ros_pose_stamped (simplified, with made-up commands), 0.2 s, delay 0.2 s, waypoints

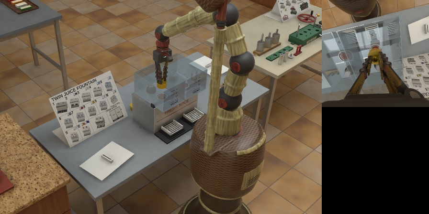R 455 66 335, 0 0 -100, 16 99 0, 21. Base. Camera -985 1368 1616, 59 -53 -61, -66 -75 1
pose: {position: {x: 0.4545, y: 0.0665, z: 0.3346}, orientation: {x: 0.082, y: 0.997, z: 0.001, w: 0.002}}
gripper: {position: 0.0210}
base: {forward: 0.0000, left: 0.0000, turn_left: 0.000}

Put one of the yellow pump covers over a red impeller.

pose: {position: {x: 0.4526, y: 0.0651, z: 0.3111}, orientation: {x: 0.079, y: 0.997, z: 0.003, w: 0.003}}
gripper: {position: 0.0129}
base: {forward: -0.0001, left: 0.0006, turn_left: 0.000}
